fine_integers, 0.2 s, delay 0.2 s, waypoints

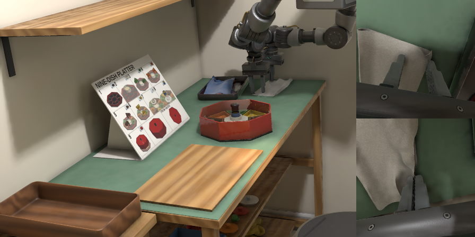R 510 -223 24, 7 -2 -100, 96 26 6, 2. L 473 -61 17, -2 -4 -100, 96 26 -2, 37. Base. Camera -870 1877 695, 65 -69 -31, -74 -66 -10
50987,-22326,2373,18646,24404,347,198,47317,-6083,1737,19004,24868,-615,3744,0,0,0

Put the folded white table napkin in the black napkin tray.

50998,-22334,2287,18663,24447,332,0,47354,-6093,1174,18926,24773,-673,3744,57,0,0
